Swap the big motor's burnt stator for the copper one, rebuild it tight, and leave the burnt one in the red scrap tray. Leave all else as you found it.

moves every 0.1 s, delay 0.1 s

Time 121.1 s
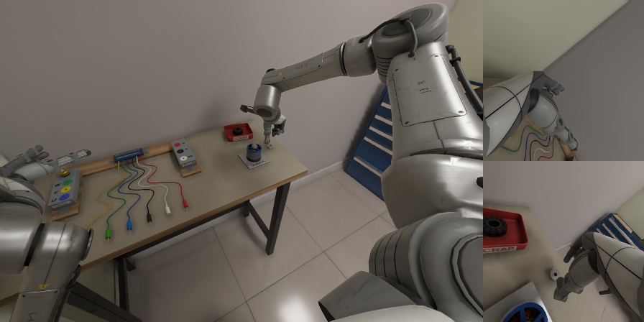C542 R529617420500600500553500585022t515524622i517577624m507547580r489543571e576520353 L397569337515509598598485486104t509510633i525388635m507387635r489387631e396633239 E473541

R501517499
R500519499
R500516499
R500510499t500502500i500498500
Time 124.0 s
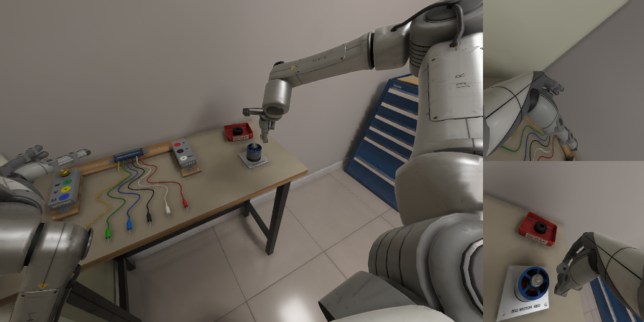C542 R520608410501600501501499600012t517532621i518569623m507549568r489547560e587515347 L397569338515509598598485486104t509510633i525388635m507387635r489387631e396633240 E473541

R489491489499482501500t500511497
R489491488499482500500t500511497
R489491488500482500500t500511497
R490492489500483501500t500511497
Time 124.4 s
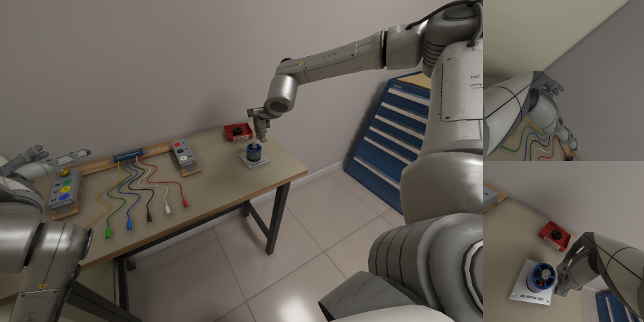C542 R515605405501600500473500596012t517532621i518569623m507549568r489547560e591515344 L397569338515509598598485486104t509510633i525388635m507387635r489387631e395633240 E473541

R491495490500486501500t500511497e502500499
R493498492500489500500t500511497
R495503495500493500500t500511497
R498508497499497501500t500511497
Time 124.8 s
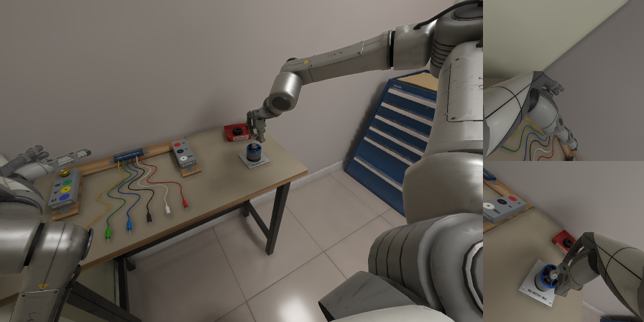C542 R511603402501600501452500588012t517532621i518569623m507549568r489547560e593515343 L397569338515509598598485486104t509510633i525388635m507387635r489387631e396633239 E473541

R500507498t500511497
R501504498500500500500t500511497
R500501498t500511497
Rt500511497
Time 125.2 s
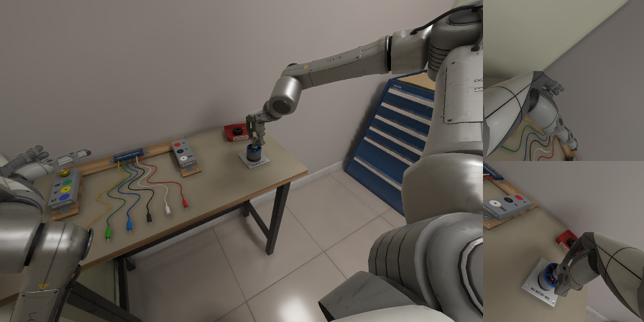C542 R511606401500600500450500587012t517532621i518569623m507549568r489547560e594517344 L397569338515509598598485486104t509510633i525388635m507387635r489387631e396633239 E473541

Rt500511497
Rt500511497
Rt500511497
R500500499t500511497
R500501500t500511497
R499502500t500511497
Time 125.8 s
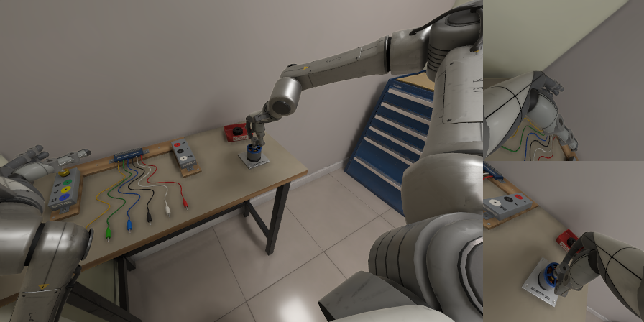C542 R511607401500600500450500587012t517532621i518569623m507549568r489547560e593517344 L397569338515509598598485486104t509510633i525388635m507387635r489387631e396633239 E473541

R499502499t500511497
R500502498t500511497
R500503498t500511497
R499504499t500511497
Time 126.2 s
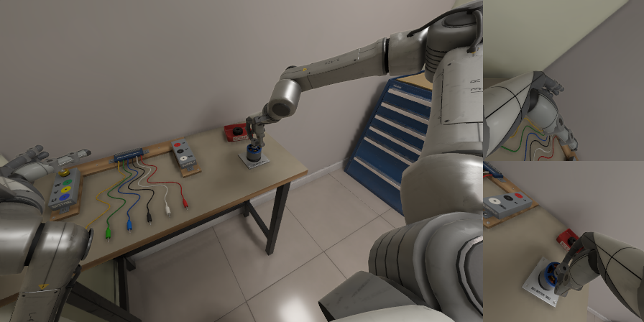C542 R511608401500600500450500587012t517532621i518569623m507549568r489547560e593517344 L397569338515509598598485486104t509510633i525388635m507387635r489387631e396633239 E473541

R499503499t500511497
Rt500511497
Rt500512497i501490497
Rt500512497
Rt500511497
R500500499500501500500t500512497
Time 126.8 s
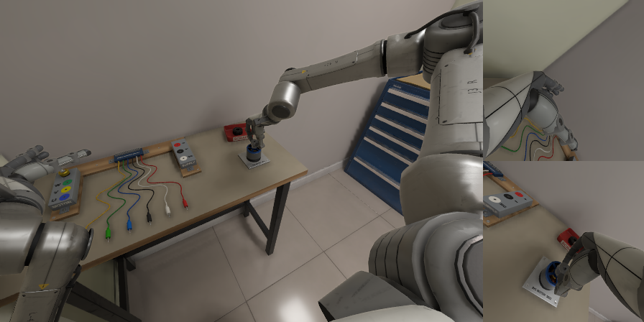C542 R511609402500600500450500587012t517531622i518569623m507549568r489547560e593518345 L397569338515509598598485486104t509510633i525388635m507387635r489387631e396633240 E473541

R500500498500507500500t500512497i502490496
R499499497500516499500t500512497
R499499497500531499500t500511497
R499499498500544500500t500511497e465491514
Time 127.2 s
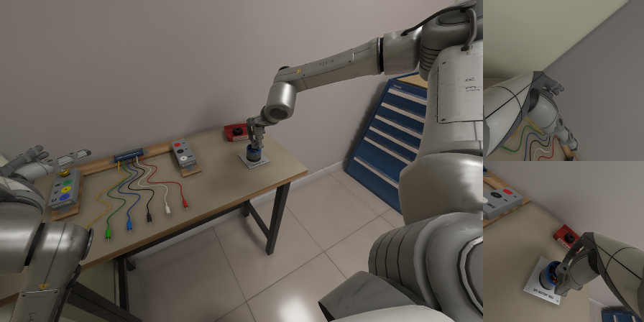C542 R511609401500600500460500592011t517532622i518569623m507549568r489547560e591517345 L397569338515509598598485486104t509510633i525388635m507387635r489387631e395633239 E473541

R499499498501549500500t500511497
R499499498501551499500t500511497
R499499498500551498500t500511497
R499499498500551498500t500511497e450505515
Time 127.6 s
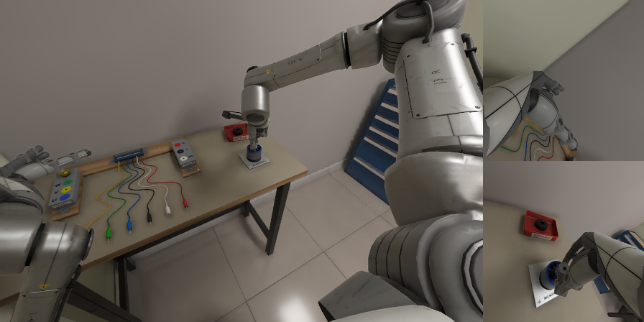C542 R511609401499600500538501592011t517532622i518569623m507549568r489547560e576515351 L397569338515509599598485487104t509510633i525388635m507387635r489387631e396633239 E473541

R499500498500551499500t500511497
R499499498500551499500t500511497
R499499499500551499500t500511497
R499500499500551499500t500511497
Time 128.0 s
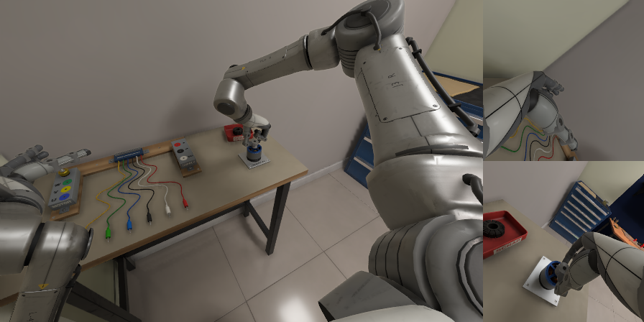C542 R511609401500600500592500540011t517532622i518569623m507549568r489547560e559518357 L397569338515509599598485487104t509510633i525388635m507387635r489387631e396633240 E473541

R499500498500551500500t500511497e474522508
R499500498500551500500t500511497
R499499499500550500500t500511497
R499500499500550500500t500511497
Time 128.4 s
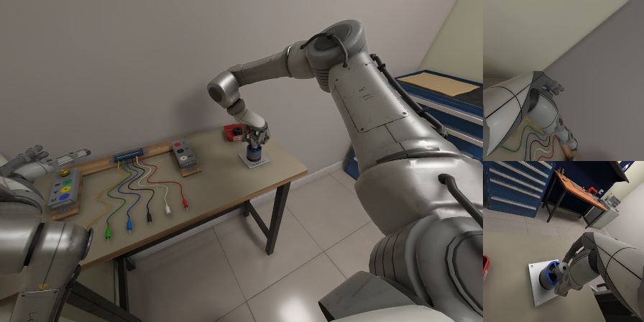C542 R511609401500600501594500465011t517532622i519570623m507549568r489547560e549526360 L397569337515509598598485486104t509510633i525388635m507387635r489387631e396633240 E473541

R500500499500551500500t500510497
R499500499500551501500t500510497
R499500499500551501500t500510497
R500500499500550501500t500510497
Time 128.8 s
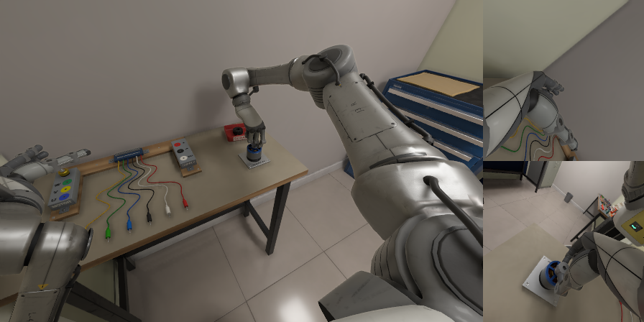C542 R511609401500600501543500410011t517532622i519570623m507549568r489547560e549537362 L397569337515509598598485486104t509510633i525388635m507387635r489387631e396633239 E473541

R500500499500550501500t500510497e527510499
R500500499500549501500t500508498i501492497
R500499499500537501500t500503499i500497499
R500499498500522501500t500501500i500501500
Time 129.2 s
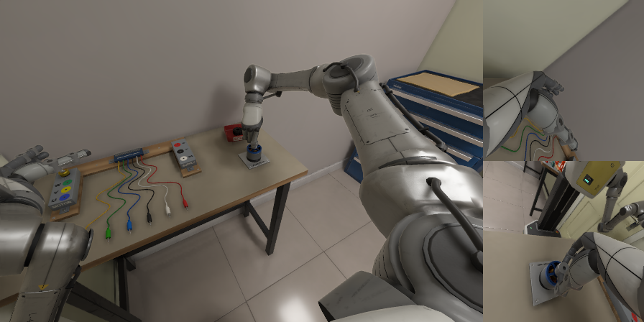C542 R511610401501600500473500404012t517532622i519570623m507549568r489547560e561541361 L397569337515509598598485486104t509510633i525388635m507387635r489387631e396633239 E473541

R499499498500504501500t500499500
R499499499500488501500i500501500
R499499499500470500500i500501500
R499499498500456500500t500498500i500503500
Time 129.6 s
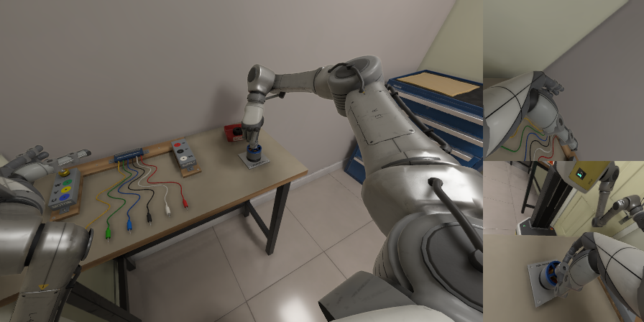C542 R511610401500600500476500403014t516530622i518571623m507549568r489547560e564541361 L397569337515509598598485486104t509510633i525388635m507387635r489387631e396633239 E473541

R499499498500450499500t499496500i499504500
R499499497501449499500t499496500i499504500
R500498497501449499500m500499504r500499503e475482499
R501497498500449499500m500498507r500499506
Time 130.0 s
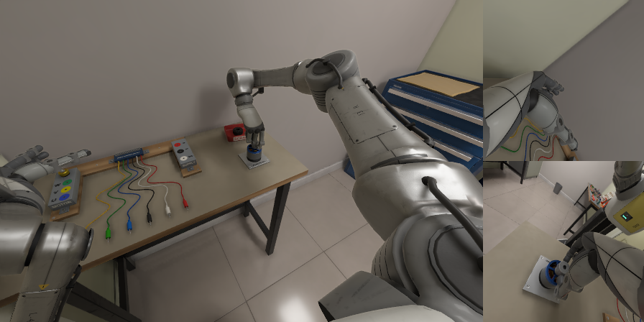C542 R511610401499600501547501412020t516526622i518576623m507549568r489547560e551539362 L397569337515509598598485486104t509510633i525388635m507387635r489387631e396633239 E473541

R501497499500448499500m500498508r500499506
R500498499500449499500m500500507r500499506
R501498498500449499500m500500505r500498505
R501498498500449499500i500500501m500500504
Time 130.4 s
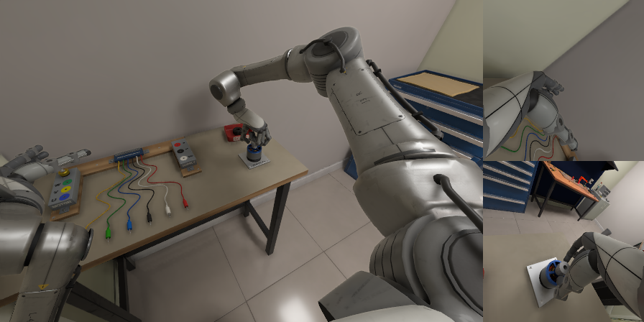C542 R511610401499600500595501469020t516526622i517576623m507547577r489545568e548529360 L397569337515509598598485486104t509510633i525388635m507387635r489387631e396633239 E473541

R501498499500449499500r500499502e513477493
R501498499500450500500
R500498499500450500500
R500498499501450500500
